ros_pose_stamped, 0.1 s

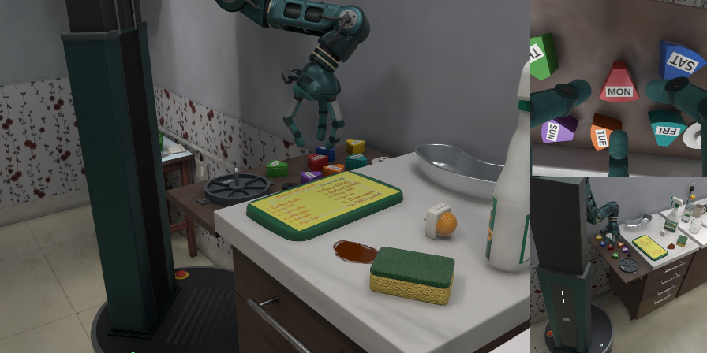R 395 -135 31, -1 0 -100, 93 37 0, 54, tips 0 -35 152, 30 17 153, -30 17 153. Base. Camera 509 -1242 391, -19 91 -37, 98 19 -4
pose: {position: {x: 0.3948, y: -0.1349, z: 0.0305}, orientation: {x: -0.562, y: -0.827, z: 0.001, w: 0.003}}
gripper: {position: 0.0536}
thumb: {thumb_x: 0.0000, thumb_y: -0.0353, thumb_z: 0.1524}
index: {index_x: 0.0303, index_y: 0.0175, index_z: 0.1527}
middle: {middle_x: -0.0303, middle_y: 0.0175, middle_z: 0.1527}
base: {forward: 0.0000, left: 0.0000, turn_left: 0.000}

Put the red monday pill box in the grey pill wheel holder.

pose: {position: {x: 0.3952, y: -0.1345, z: 0.0270}, orientation: {x: -0.563, y: -0.826, z: 0.000, w: 0.001}}
gripper: {position: 0.0517}
thumb: {thumb_x: 0.0000, thumb_y: -0.0327, thumb_z: 0.1523}
index: {index_x: 0.0279, index_y: 0.0162, index_z: 0.1528}
middle: {middle_x: -0.0279, middle_y: 0.0162, middle_z: 0.1528}
base: {forward: 0.0002, left: 0.0000, turn_left: 0.000}
